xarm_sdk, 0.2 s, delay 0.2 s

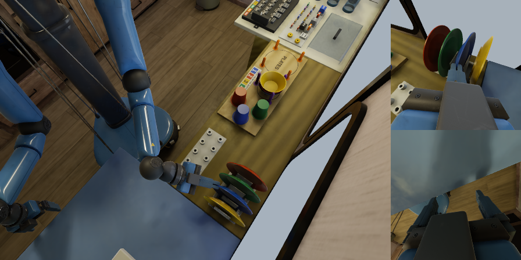R 399 -432 806, 0 0 -100, 0 -100 0, 94. L 717 107 887, 68 58 -46, 56 -81 -20, 2. Base. Camera 800 -14 1671, -33 23 -91, 64 77 -3
right.set_servo_cartesian([399.0, -431.9, 806.5, -180.0, 0.0, 0.0])
right.set_gripper_position(850)
left.set_servo_cartesian([716.7, 106.9, 887.4, -156.5, -60.1, 13.9])
left.set_gripper_position(21)
base.move(0.0, 0.0, 0.0)

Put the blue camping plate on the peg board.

right.set_servo_cartesian([398.9, -431.8, 806.6, -180.0, 0.0, 0.0])
left.set_servo_cartesian([696.5, 102.6, 905.7, -156.3, -60.0, 13.8])
left.set_gripper_position(0)
base.move(-0.1, 0.0, 0.0)
